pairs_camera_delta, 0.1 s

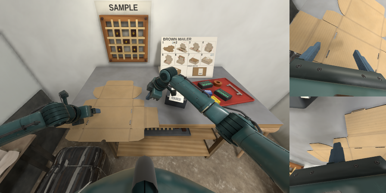R 19 6 653, -40 48 78, -9 82 -56, 0. L -282 85 560, -2 14 99, 98 -21 5, 96. Base. Head 0 42. Camera 1350, 0 -74 -67

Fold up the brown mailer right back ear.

R: position x=+1 y=-4 z=+0 rotation rx=-2.5 ry=-3.4 rz=+3.0 | L: position x=+30 y=+24 z=-13 rotation rx=+1.5 ry=+2.7 rz=+11.9 grip=+3 | base forward=+0 left=+0 turn_left=+0.0
